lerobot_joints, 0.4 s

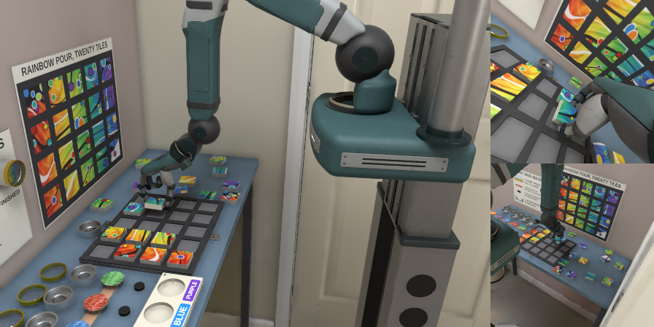R joints 8 55 124 -40 5, 525 -44 50, 7 5 -100, 98 -20 6, 26, tips 15 19 124, 15 74 125, 7 45 63. Torso joints 778. Base. Camera 227 899 593, 7 -91 -41, -100 -9 2
{"j1.pos": 7.6, "j2.pos": 55.2, "j3.pos": 124.3, "j4.pos": -39.7, "j5.pos": 5.1, "grip.pos": 27, "thumb_x.pos": 15.0, "thumb_y.pos": 18.6, "thumb_z.pos": 124.0, "index_x.pos": 14.9, "index_y.pos": 74.1, "index_z.pos": 125.3, "middle_x.pos": 6.7, "middle_y.pos": 44.8, "middle_z.pos": 62.7, "t1.pos": 777.7, "forward.pos": 0.0, "left.pos": 0.0, "turn_left.pos": 0.0}

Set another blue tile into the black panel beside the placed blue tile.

{"j1.pos": 7.1, "j2.pos": 55.8, "j3.pos": 124.1, "j4.pos": -40.0, "j5.pos": 5.4, "grip.pos": 11, "thumb_x.pos": 15.5, "thumb_y.pos": 29.1, "thumb_z.pos": 122.3, "index_x.pos": 16.3, "index_y.pos": 63.6, "index_z.pos": 123.5, "middle_x.pos": 6.7, "middle_y.pos": 44.9, "middle_z.pos": 62.7, "t1.pos": 777.7, "forward.pos": 0.2, "left.pos": 0.0, "turn_left.pos": 0.0}
